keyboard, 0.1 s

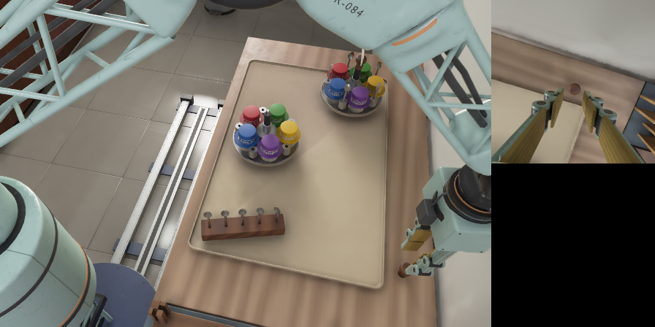R 349 767 313, -2 100 1, -6 1 -100, 41. Camera 1684, 0 81 58, 100 0 0

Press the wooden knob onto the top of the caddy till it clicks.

> d1 f1 s1
